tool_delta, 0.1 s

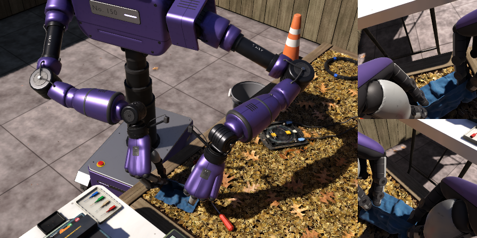R -78 1443 1339, 46 87 16, -31 33 -89, 0, tips 27 69 219, 42 88 220, 12 89 220, -18 75 98, -39 74 89. L 63 1442 1270, -4 90 43, 44 -37 82, 0, tips 27 -71 219, 42 -91 220, 11 -90 220, -18 -75 98, -39 -73 89. Camera 2066, 0 63 77, 100 0 0

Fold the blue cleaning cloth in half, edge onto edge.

R500508500504501502500t502521493i497490496m499490495r500500500l501499500 L500490500497501499500t502479493i497510496m499510495r500500500l501500500
